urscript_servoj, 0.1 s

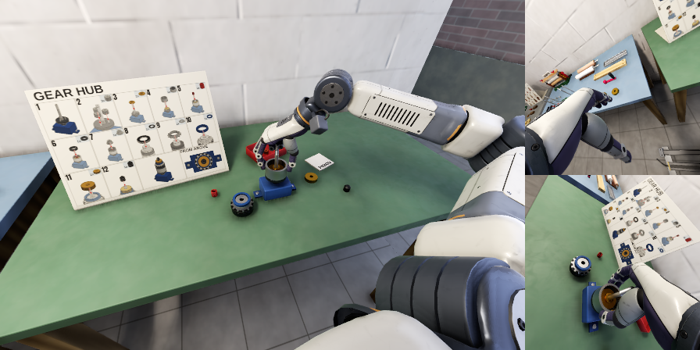R joints 125 86 -113 119 103 -63 -8, 455 -332 947, 0 0 -100, 77 64 0, 51, tips 15 12 124, 24 78 125, 7 80 125, -10 42 56, -22 42 51. L joints -49 83 96 110 93 -99 13, 376 499 1090, 0 0 -100, -100 0 0, 96, tips 15 12 123, 21 -106 124, 4 -106 125, -13 -107 122, -28 -104 102. Torso joints 570. Base. Head -36 41. Camera 119 -49 1290, 62 -44 -65, -58 -81 0
servoj([2.1744, 1.5068, -1.9641, 2.0710, 1.7898, -1.0955, -0.1392]) # right
rq_move(118) # right
set_thumb([0.015, 0.012, 0.124]) # right
set_index([0.024, 0.078, 0.125]) # right
set_middle([0.007, 0.080, 0.125]) # right
set_ring([-0.010, 0.042, 0.056]) # right
set_little([-0.022, 0.042, 0.051]) # right
servoj([-0.8637, 1.4436, 1.6686, 1.9168, 1.6185, -1.7219, 0.2218]) # left
rq_move(0) # left
set_thumb([0.015, 0.012, 0.123]) # left
set_index([0.021, -0.106, 0.124]) # left
set_middle([0.004, -0.106, 0.125]) # left
set_ring([-0.013, -0.107, 0.122]) # left
set_little([-0.028, -0.104, 0.102]) # left
set_torso([0.570])
set_base([0.000, 0.000, 0.0000])
set_head([-0.6201, 0.7111])

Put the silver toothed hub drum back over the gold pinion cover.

servoj([2.1711, 1.5077, -1.9648, 2.0712, 1.7883, -1.0925, -0.1408]) # right
rq_move(108) # right
set_thumb([0.015, 0.010, 0.124]) # right
set_index([0.024, 0.081, 0.125]) # right
set_middle([0.007, 0.083, 0.125]) # right
set_little([-0.021, 0.041, 0.051]) # right
